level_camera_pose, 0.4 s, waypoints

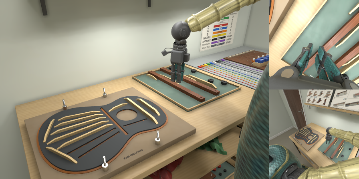R 206 411 949, -1 100 0, 54 1 84, 19. Base. Camera 501, -1 45 90, 100 2 0
R551603487499600500554501584019 B500500500

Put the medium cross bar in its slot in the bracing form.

R582603508500600500577500564019
